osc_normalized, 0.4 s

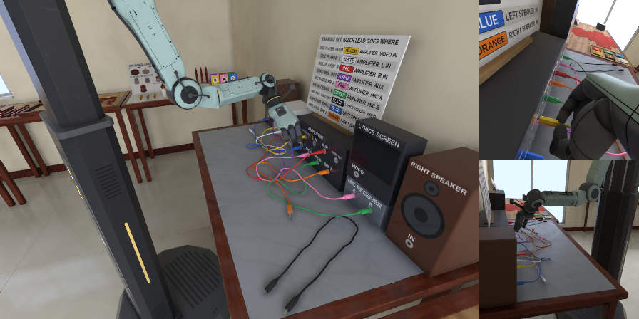R 543 -261 894, 28 -21 -94, -59 -81 0, 0, tips 21 45 128, 25 65 130, 8 52 82, -13 49 73. Base. Camera -220 -746 1310, 59 65 -49, 71 -70 -6

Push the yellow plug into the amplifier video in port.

[0.056, -0.021, 0.013, 0.000, 0.000, 0.000, 0.99, 0.002, 0.033, -0.024, 0.006, -0.030, -0.024, 0.000, 0.007, -0.023, 0.000, 0.007, -0.018, 0.000, 0.000, 0.000]
